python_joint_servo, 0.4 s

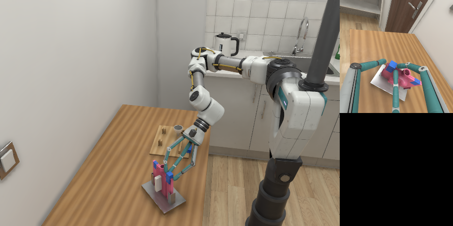R joints 86 39 -98 135 -144 57 -23, 436 80 162, 51 55 -66, 71 -70 -3, 28, tips 0 -41 201, 8 3 199, -10 4 197. Torso joints 429. Base. Camera 332 834 894, 11 -85 -52, -99 -13 0
arm.servo_j([1.501, 0.688, -1.716, 2.354, -2.505, 0.989, -0.402])
arm.gripper.move(0.028)
arm.move_thumb(0.000, -0.041, 0.201)
arm.move_index(0.008, 0.003, 0.199)
arm.move_middle(-0.010, 0.004, 0.197)
torso.move(0.429)
base.move(0.000, 0.000, 0.000)

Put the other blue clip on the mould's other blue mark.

arm.servo_j([1.608, 0.792, -1.716, 2.412, -2.358, 0.948, -0.480])
arm.gripper.move(0.026)
arm.move_thumb(0.000, -0.039, 0.200)
arm.move_index(0.008, 0.004, 0.199)
arm.move_middle(-0.007, 0.005, 0.200)
